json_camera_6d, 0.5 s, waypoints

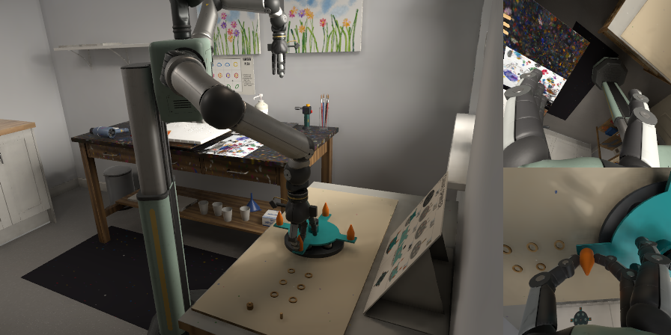R 146 231 1171, 7 94 35, 47 -34 81, 17, tips 0 -19 144, 23 78 145, 0 16 145, -23 78 145. L 132 -443 1779, 5 94 33, 2 33 -94, 126, tips 0 76 145, 23 -74 147, 0 -74 147, -23 -74 147. Base. Camera 1491, -5 -94 -33
{"right": {"position": [0.146, 0.231, 1.171], "rotation": [-0.878, -0.110, 0.466, 0.474, -0.335, 0.814], "gripper": 0.017, "thumb": [0.000, -0.019, 0.144], "index": [0.023, 0.078, 0.145], "middle": [0.000, 0.016, 0.145], "ring": [-0.023, 0.078, 0.145]}, "left": {"position": [0.132, -0.443, 1.779], "rotation": [0.999, -0.054, 0.001, 0.019, 0.333, -0.943], "gripper": 0.126, "thumb": [0.000, 0.076, 0.145], "index": [0.023, -0.074, 0.147], "middle": [0.000, -0.074, 0.147], "ring": [-0.023, -0.074, 0.147]}, "base": [0.000, 0.000, 0.000]}

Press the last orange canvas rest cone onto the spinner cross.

{"right": {"position": [0.146, 0.223, 1.168], "rotation": [-0.878, -0.112, 0.465, 0.474, -0.334, 0.814], "gripper": 0.002, "thumb": [0.000, -0.001, 0.137], "index": [0.023, 0.078, 0.145], "middle": [0.000, -0.011, 0.133], "ring": [-0.023, 0.078, 0.145]}, "left": {"position": [0.133, -0.444, 1.778], "rotation": [0.999, -0.053, 0.002, 0.019, 0.334, -0.942], "gripper": 0.126, "thumb": [0.000, 0.076, 0.145], "index": [0.023, -0.074, 0.147], "middle": [0.000, -0.074, 0.147], "ring": [-0.023, -0.074, 0.147]}, "base": [0.000, 0.000, 0.000]}
